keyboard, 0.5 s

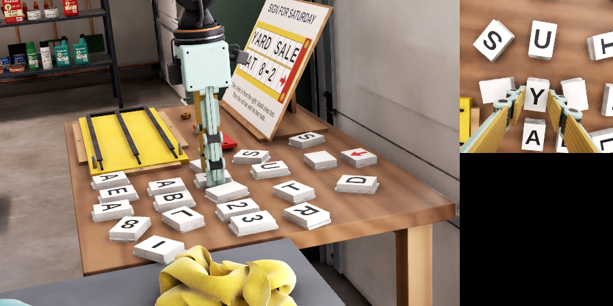R -70 427 1250, 0 100 0, 20 0 -98, 44. Camera 456, -3 30 95, 100 9 0

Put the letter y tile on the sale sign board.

> r13 w1 x11
